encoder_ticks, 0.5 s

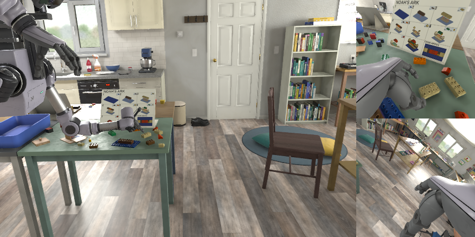R joints 53 99 123 -74 98 -147, 278 -354 565, 0 0 -100, 100 0 0, 96, tips 15 -12 123, 26 105 124, 5 106 125, -16 106 122, -40 102 103. L joints 12 5 81 -40 -84 135, 511 442 61, 55 23 -80, 50 -86 10, 34, tips 15 -13 125, 23 -80 125, 5 -44 74, -11 -40 66, -27 -37 59. Torso joints 737. Base. Camera 505 -1207 668, 15 94 -31, 98 -17 -3
2648,3171,3450,1204,3168,377,96,15,-12,123,26,105,124,5,106,125,-16,106,122,-40,102,103,2183,2100,2971,1593,1094,3586,34,15,-13,125,23,-80,125,5,-44,74,-11,-40,66,-27,-37,59,737,0,0,2048

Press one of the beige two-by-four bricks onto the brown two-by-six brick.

2649,3170,3450,1204,3169,378,96,15,-12,123,26,105,124,5,106,125,-16,106,122,-40,102,103,2292,2098,2768,1561,1083,3760,34,15,-13,125,23,-80,125,5,-44,74,-11,-40,66,-27,-38,59,737,0,0,2048
